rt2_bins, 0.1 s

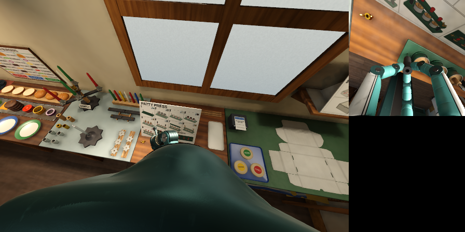R 288 135 120, -2 -1 -100, -4 -100 1, 16, tips 0 -16 152, 15 9 152, -13 8 152. Base. Camera 97 11 887, 50 9 -86, 17 -99 0

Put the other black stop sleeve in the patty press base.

0 128 128 118 128 128 128 253 128 129 128 127 127 127 130 127 127 128 128 128
